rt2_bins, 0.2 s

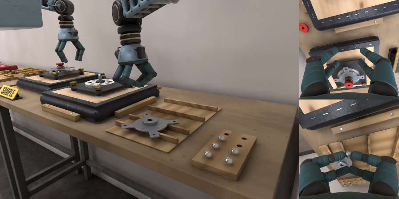R 291 -263 91, -3 -14 -99, 97 -24 0, 10, tips 19 -14 108, 19 12 108, -19 6 107, -19 -6 107. L 403 224 151, 0 0 -100, -98 21 0, 49, tips 18 33 131, 19 -33 131, -19 -33 131, -19 33 131. Base. Camera -182 -669 255, 76 58 -30, 60 -80 -3

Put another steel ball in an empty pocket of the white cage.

0 130 171 134 128 128 91 255 128 128 128 128 128 128 128 128 128 128 128 128 128 128 128 128 128 128 143 128 128 128 128 128 128 128 128 128 128 128 128 128 128 128
